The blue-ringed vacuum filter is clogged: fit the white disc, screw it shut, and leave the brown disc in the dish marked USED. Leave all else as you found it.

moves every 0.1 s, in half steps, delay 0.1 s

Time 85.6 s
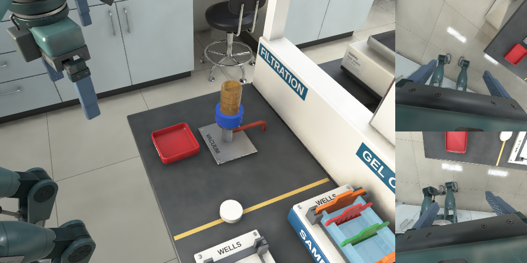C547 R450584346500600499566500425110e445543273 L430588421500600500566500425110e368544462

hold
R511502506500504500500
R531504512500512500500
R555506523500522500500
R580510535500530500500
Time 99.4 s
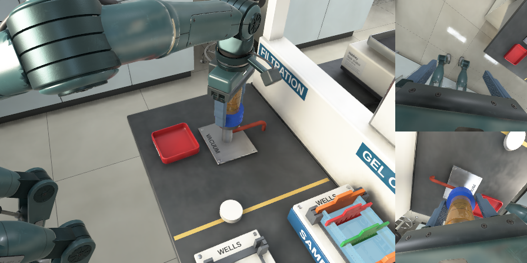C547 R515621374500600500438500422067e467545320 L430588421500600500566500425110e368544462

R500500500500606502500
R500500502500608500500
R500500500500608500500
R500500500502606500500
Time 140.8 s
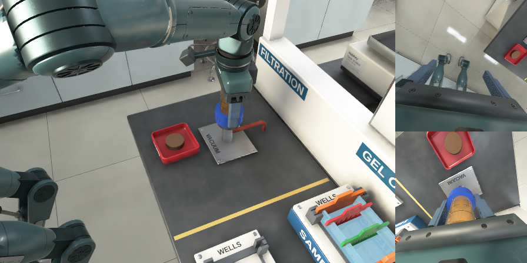C547 R515622374500600499496501600059e466542323 L430588421500600500566500425110e368544462

R500500500504610501500e496494501
R500500500504610501500e498496500
R500500500504610501500e501500494
R500500500504610499500e501498494
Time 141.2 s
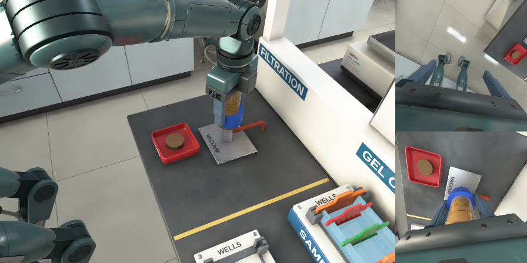C547 R515622374500600499571501570059e465541325 L430587421500600500566500425110e368544462

R500500500502608498500e499500492
R500500500502594498500
R500500498502576498500e499496496
R500498498502556498500
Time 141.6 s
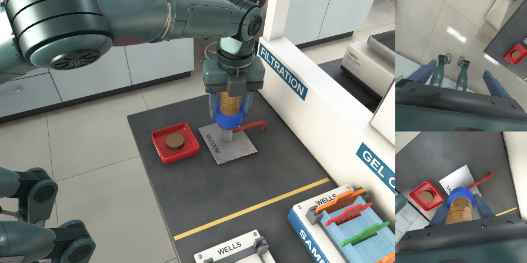C547 R515622374499600499600501502059e465541325 L430588421500600500566500425110e368544462

R500498500502538498500
R500500500500524498500
hold
hold
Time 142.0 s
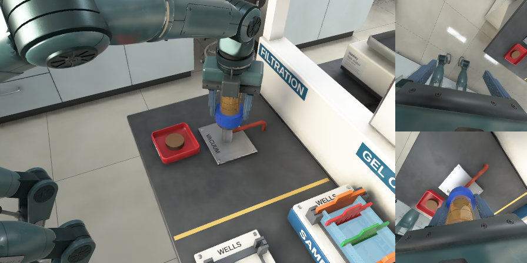C547 R515622374500600500598500481058e465540325 L430588421500600500566500425110e368544462

hold
R500500500500518500500
R500500500500530500500
R500500500500526500500
hold
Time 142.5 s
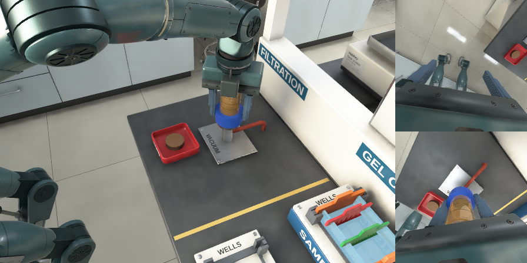C547 R515622374500600500596500474058e465540325 L430588421500600500566500425110e368544462

hold
R500500500500512500512
hold
hold
